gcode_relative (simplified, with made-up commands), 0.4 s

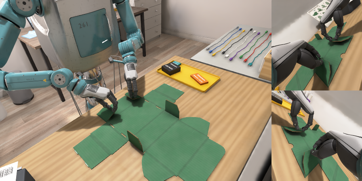R 409 -164 41, 20 21 -96, 84 47 28, 9, tips 21 37 123, 21 61 125, 4 61 125. L 412 -44 42, 20 -22 -95, -82 50 -29, 11, tips 19 -36 124, 21 -61 125, 4 -61 126. Base. Camera 901 -465 537, -59 54 -60, 72 69 -8

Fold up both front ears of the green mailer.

T1 G91 G1 X0.8 Y6.5 Z-11.1 A-0.1 B0.8 C0.0 S15.4
T1 M100 (thumb) -5.0 -4.0 1.0
T2 G91 G1 X0.7 Y-6.1 Z-10.9 A0.3 B0.3 C0.0 S16.0
T2 M100 (thumb) -2.7 1.7 0.0
